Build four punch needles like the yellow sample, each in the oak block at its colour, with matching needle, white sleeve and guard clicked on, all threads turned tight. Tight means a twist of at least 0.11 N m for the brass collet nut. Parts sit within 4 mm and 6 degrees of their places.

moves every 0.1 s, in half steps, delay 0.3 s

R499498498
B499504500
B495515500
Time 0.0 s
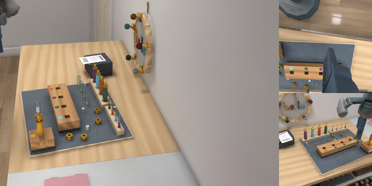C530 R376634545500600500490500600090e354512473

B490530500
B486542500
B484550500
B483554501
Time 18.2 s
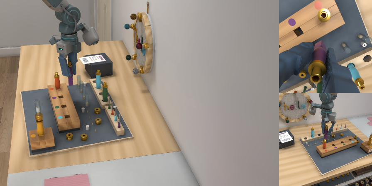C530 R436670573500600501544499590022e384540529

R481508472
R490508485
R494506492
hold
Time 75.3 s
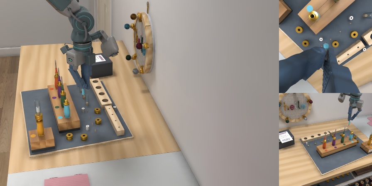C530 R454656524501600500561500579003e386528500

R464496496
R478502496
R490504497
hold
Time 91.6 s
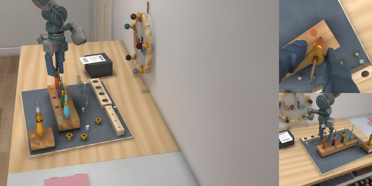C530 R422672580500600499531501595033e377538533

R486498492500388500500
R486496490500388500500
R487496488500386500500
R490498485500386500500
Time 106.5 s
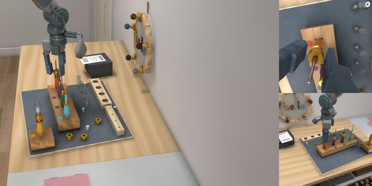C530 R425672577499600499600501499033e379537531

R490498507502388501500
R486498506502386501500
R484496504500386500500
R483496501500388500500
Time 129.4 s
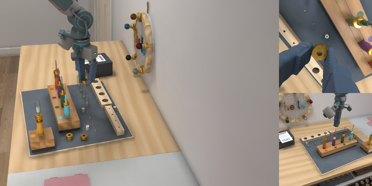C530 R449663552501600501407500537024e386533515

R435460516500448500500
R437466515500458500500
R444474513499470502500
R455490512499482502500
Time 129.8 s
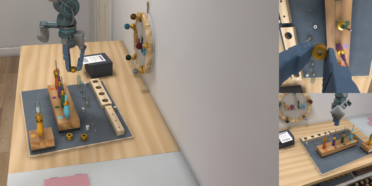C530 R436653556500600500401500490024e375526514

R464502508499492502500
R478508504500496500500
R490508499
R497506497
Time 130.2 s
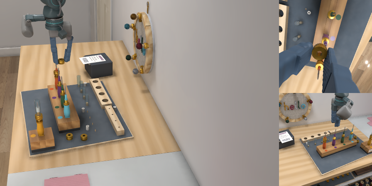C530 R426649559500600500404500471024e370523514

R499500498
hold
hold
hold
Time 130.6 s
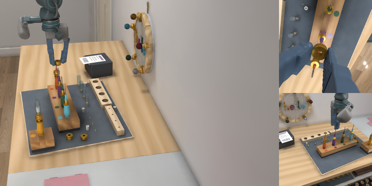C530 R424652560500600500405500469024e369523514

R499502498502500501500
R499508498504500501500
R499520498
R499528498
R498536499
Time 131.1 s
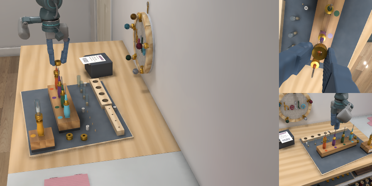C530 R424652560499600501405499469024e370523514

R498538499
R497538497
R497532497
R499526498
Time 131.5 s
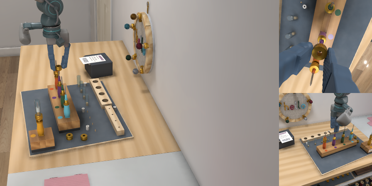C530 R424658560499600501405499469024e372525517

R499520498
R499518498
R499516498
R498512499
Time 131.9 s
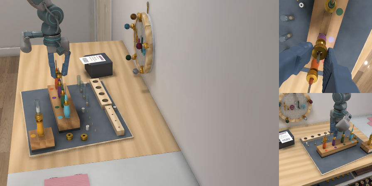C530 R424667560499600501405499469024e377529520

R498506499
R499502498
hold
hold
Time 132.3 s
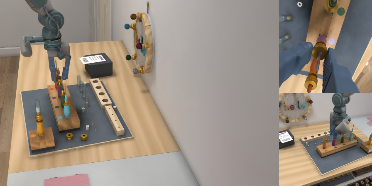C530 R424670560499600501405499469024e378531521

hold
R500500500500520500500
R499500502500542500500
R502500507500572500500
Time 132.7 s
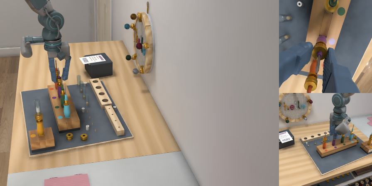C530 R424670560499600501405499469024e378531521

R504500507498598499500
R508500507498610499500
R509500505500614500500
R512500503501616498500
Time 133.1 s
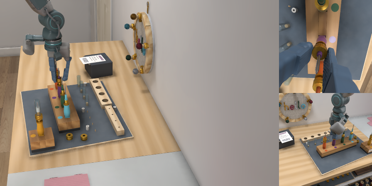C530 R424670561499600501400499508024e378532522

R511500499501614498500
R511500497501614498500
R512500493500616500500
R511500491500616500500
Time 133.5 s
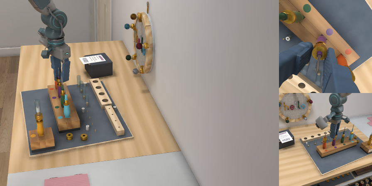C530 R426671562499600500432500573024e379533523

R510500488501614498500
R506500487501614498500
R504500485500614500500
R503500484500614500500
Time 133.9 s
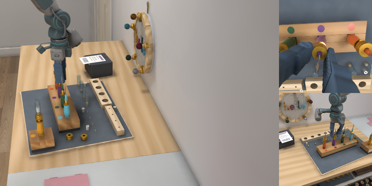C530 R429671562499600500510500599024e381534523

R499500483500616500500
R494500484498616499500
R494500486498614499500
R491500487500610500500
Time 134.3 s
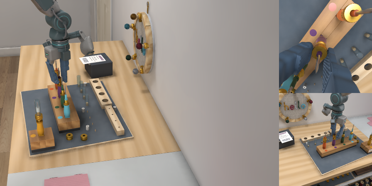C530 R431671559499600500587500550024e381533521

R489500488500604500500
R490500491500580500500
R493500494500552500500
R495500496500526500500
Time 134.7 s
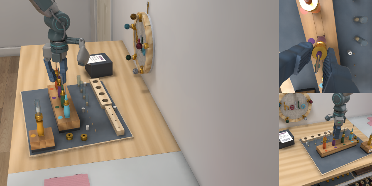C530 R429671557500600500595500469024e381532520

R497500497500510500500
hold
hold
R499500498500500500510
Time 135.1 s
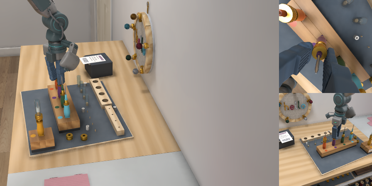C530 R428671556500600500580500440024e380532520

hold
hold
hold
R501496498500490500500
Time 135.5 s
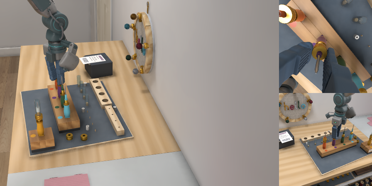C530 R428671556500600500580500440025e380532520

R505496497500472500500
R508498502500446500500
R507498510501414498500
R506500516501394498500
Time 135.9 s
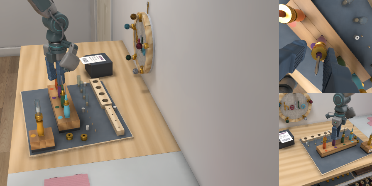C530 R429671556499600500583500444034e381532520

R503500520500388500500
R499500518500388500500
R494498515500388500500
R489498509500388500500
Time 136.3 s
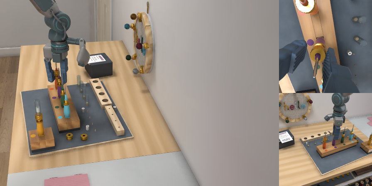C530 R430671558500600500600500496034e382533521

R488498507500386500500
R486498506502386501500
R482496503502388501500
R482496499500388500500
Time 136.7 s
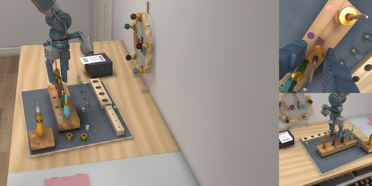C530 R430672562500600499569501572034e381534523

R483496495500386500500
R485498494502386501500
R486498490502388501500
R487498486500388500500
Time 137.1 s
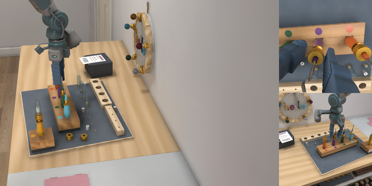C530 R427672563500600499491501600034e380533524

R490496485500388500500
R492498483500386500500
R497498482500386500500
R499498483498388499500
